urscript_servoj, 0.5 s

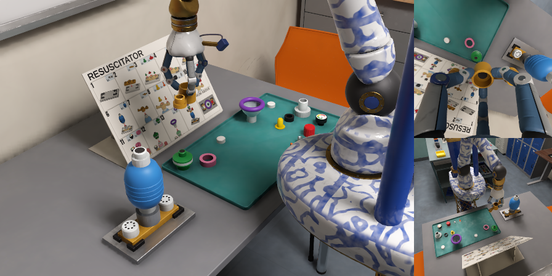R joints -19 16 -6 103 2 59 -72, 480 107 283, 2 1 -100, 9 100 1, 35, tips 0 -26 146, 22 12 146, -22 13 145. Torso joints 522. Base. Camera -248 896 833, 54 -64 -55, -78 -63 -3
servoj([-0.3309, 0.2875, -0.0981, 1.8063, 0.0346, 1.0312, -1.2576])
rq_move(192)
set_thumb([0.000, -0.026, 0.146])
set_index([0.022, 0.012, 0.146])
set_middle([-0.022, 0.013, 0.145])
set_torso([0.522])
set_base([0.000, 0.000, 0.0000])

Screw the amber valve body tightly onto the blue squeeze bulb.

servoj([-0.3544, 0.2858, 0.0844, 1.7132, -0.0194, 1.1314, -2.1450])
rq_move(218)
set_thumb([0.000, -0.003, 0.135])
set_index([-0.005, -0.005, 0.129])
set_middle([0.006, -0.003, 0.128])
set_base([0.000, 0.000, 0.0002])
